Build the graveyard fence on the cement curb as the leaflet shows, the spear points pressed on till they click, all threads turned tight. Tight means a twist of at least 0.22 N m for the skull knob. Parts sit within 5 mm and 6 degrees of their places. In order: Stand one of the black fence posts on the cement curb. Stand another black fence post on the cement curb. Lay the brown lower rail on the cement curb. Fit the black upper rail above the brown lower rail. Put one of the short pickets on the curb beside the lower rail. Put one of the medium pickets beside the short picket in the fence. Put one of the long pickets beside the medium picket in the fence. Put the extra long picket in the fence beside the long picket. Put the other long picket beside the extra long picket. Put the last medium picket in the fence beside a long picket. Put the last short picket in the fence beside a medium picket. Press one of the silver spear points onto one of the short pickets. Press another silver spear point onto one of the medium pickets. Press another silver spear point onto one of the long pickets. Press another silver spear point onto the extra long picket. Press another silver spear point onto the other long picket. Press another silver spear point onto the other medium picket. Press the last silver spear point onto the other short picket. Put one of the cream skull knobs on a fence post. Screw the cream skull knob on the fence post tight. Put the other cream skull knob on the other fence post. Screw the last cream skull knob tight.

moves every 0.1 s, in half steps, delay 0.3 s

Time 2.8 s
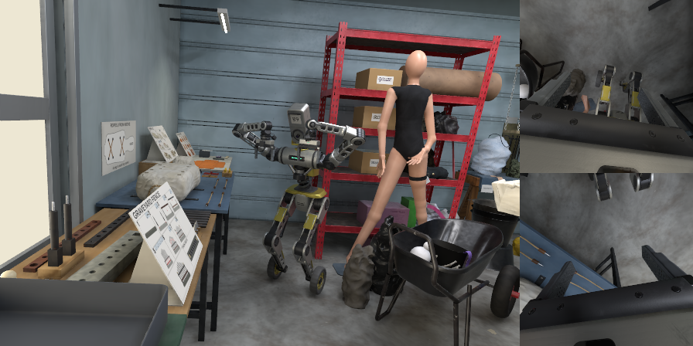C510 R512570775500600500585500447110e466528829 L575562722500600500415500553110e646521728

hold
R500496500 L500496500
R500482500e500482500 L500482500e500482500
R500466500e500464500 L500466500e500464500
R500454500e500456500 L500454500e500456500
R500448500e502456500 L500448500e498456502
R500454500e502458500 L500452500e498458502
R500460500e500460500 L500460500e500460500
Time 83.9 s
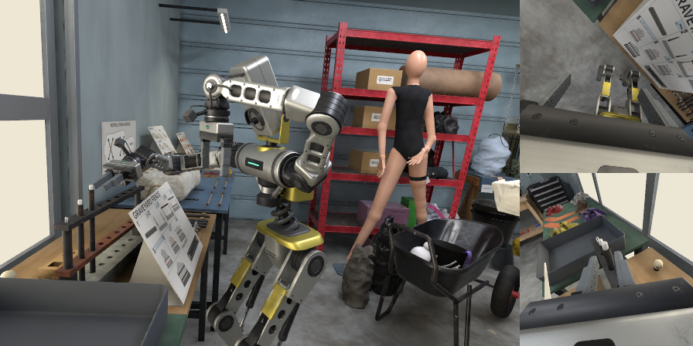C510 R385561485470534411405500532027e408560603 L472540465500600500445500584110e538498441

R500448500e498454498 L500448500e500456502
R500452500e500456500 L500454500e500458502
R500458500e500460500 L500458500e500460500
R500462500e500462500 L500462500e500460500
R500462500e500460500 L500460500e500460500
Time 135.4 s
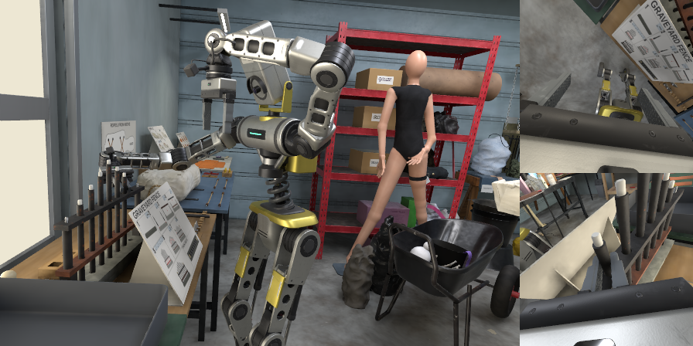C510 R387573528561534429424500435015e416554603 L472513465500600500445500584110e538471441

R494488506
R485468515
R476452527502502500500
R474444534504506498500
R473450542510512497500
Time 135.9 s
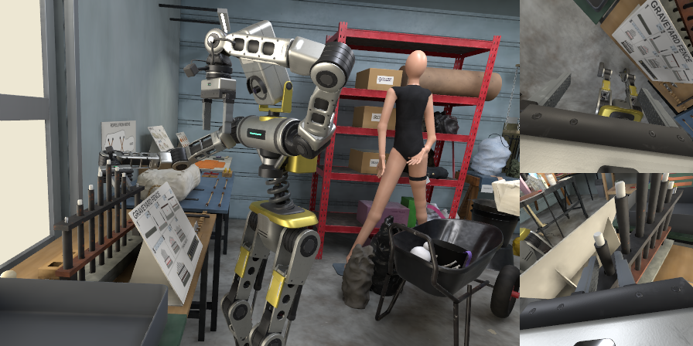C510 R386571529561534429424500435027e416553603 L472513465500600500445500584110e538471441

R475468551518518493500
R479486557525524491500
R482498561527526492500
R484504561525524491500
R486508559525524491500
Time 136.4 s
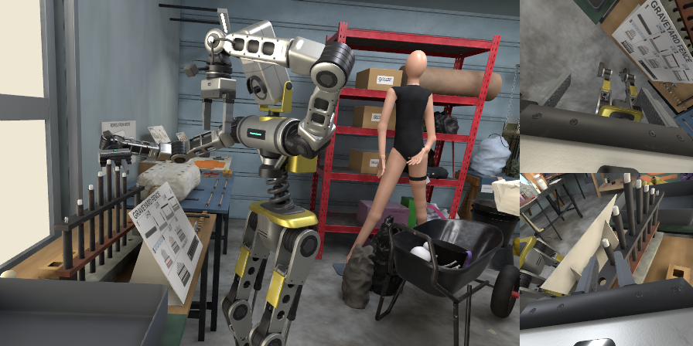C510 R379560540554540426417509445027e414547610 L472513465500600500445500584110e538471441

R486510559525524491500
R488514559524524493500
R491516558526526494500
R491516556527526492500
R493518556525524491500
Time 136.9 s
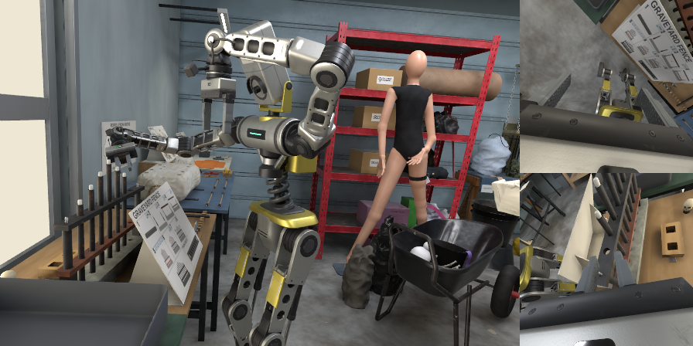C510 R375561557540555426408527470027e418542625 L472513465500600500445500584110e538471441

R493520556525524491500
R493520554527524492500
R495522554527524492500
R497522554525524491500
R497522554524526493500
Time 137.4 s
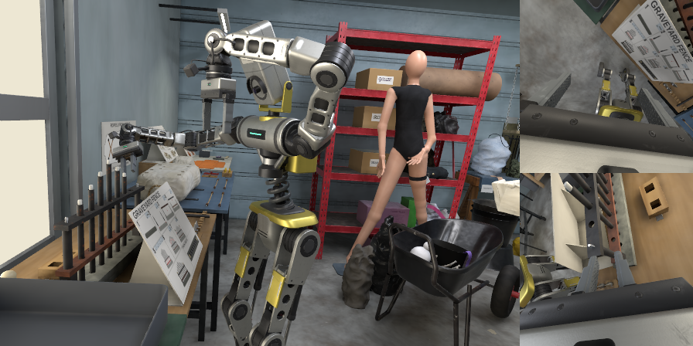C510 R372566573527570434407537501027e423536637 L472513465500600500445500584110e538471441

R495524552526526494500
R497526552527524492500
R497524552525524491500
R499524554525524491500
R501528554527524492500
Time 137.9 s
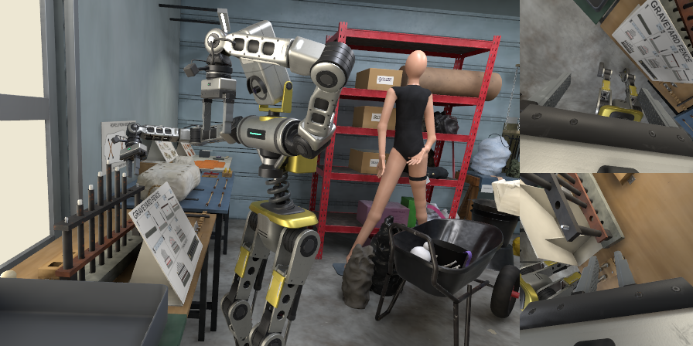C510 R371573587518583447414540533027e427530644 L472513465500600500445500584110e538471441

R501528552527526492500
R501528550525526491500
R501528552524524493500
R501530552526524494500
R503532552527524492500
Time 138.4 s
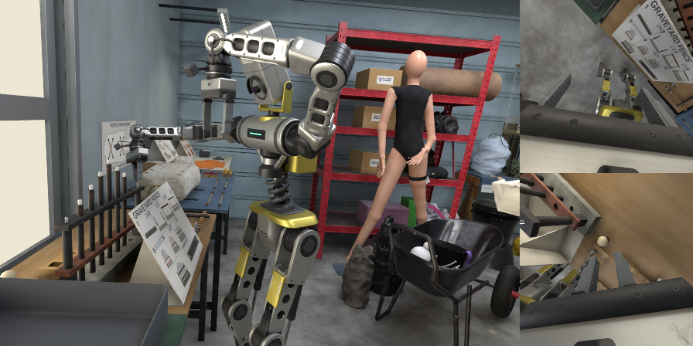C510 R371580602515592465429535561027e430527647 L472513465500600500445500584110e538471441

R503532550525524491500
R505534550525526491500
R507536551527526492500
R507536551527524492500
R509538549527524492500
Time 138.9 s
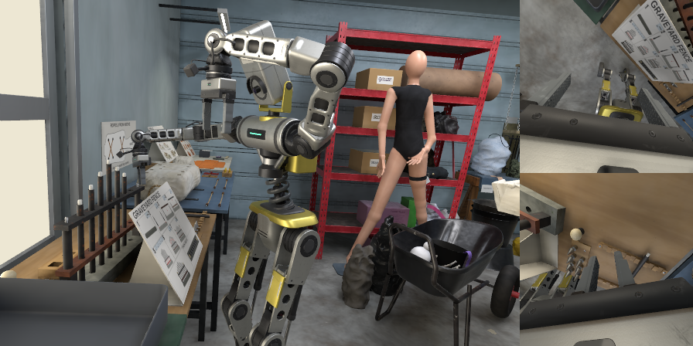C510 R371589616516597484448522582027e431526648 L472513465500600500445500584110e538471441

R511542549526524494500
R513546549524524493500
R515548547525524491500
R517552545527526492500
R520560541527526492500
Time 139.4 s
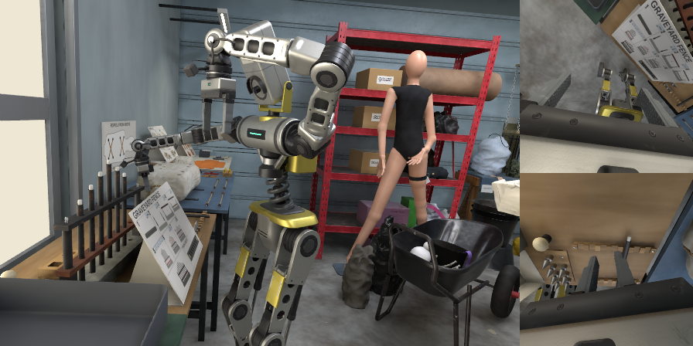C510 R374600630521598504470502595027e430529647 L472513465500600500445500584110e538471441

R522566537522522493500
R526572532518518495500
R529572526514512497500
R525564518
R519552513
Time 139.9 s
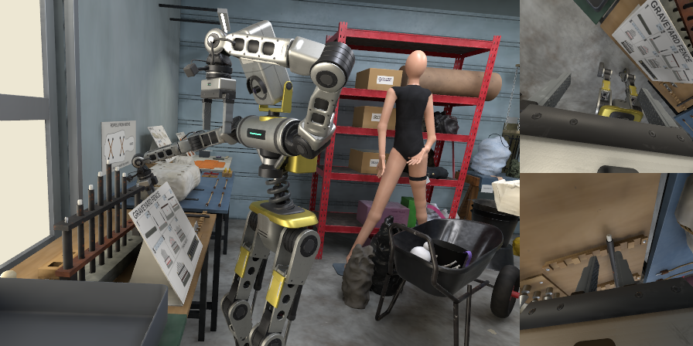C510 R379616642531593520492482598027e428537642 L472513465500600500445500584110e539471441

R515542511500500500500
R512534507
R510528507
R506518504
R504508502
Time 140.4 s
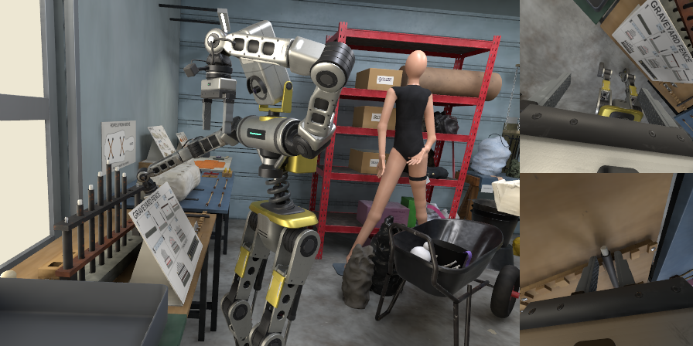C510 R385631646533591523496477597027e429544640 L472513465500600500445500584110e539471441

hold
hold
R500500500500500500473
hold
hold
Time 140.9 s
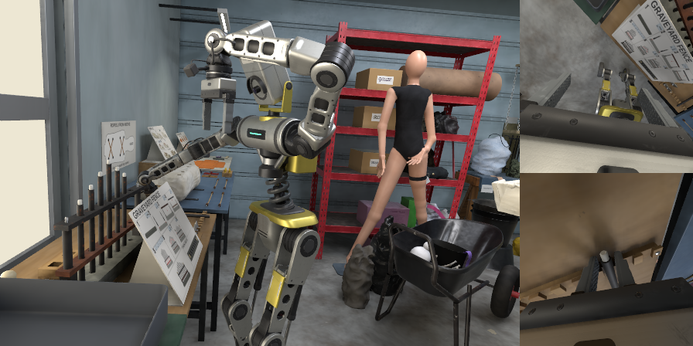C510 R386634647533592523496477597027e429546639 L472513465500600500445500584110e539471441

hold
R500496500
R500476500
R500452498
R498430492494494504500
R497418484488490507500
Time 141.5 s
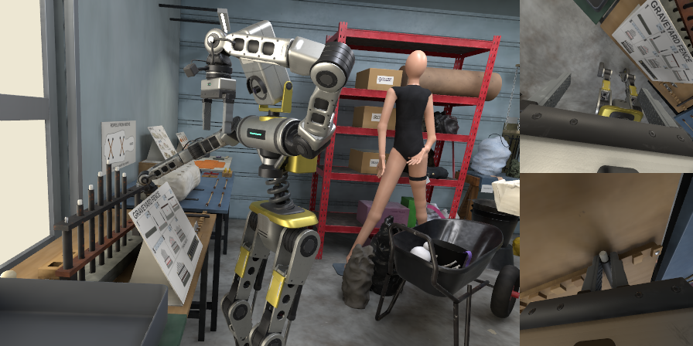C510 R386634647533592523496477597015e429546639 L472513465500600500445500584110e538471441

R496408474485486509500
R496402464483484511500
R495402456481484513500
R493404449481482515500
R493404445479482515500
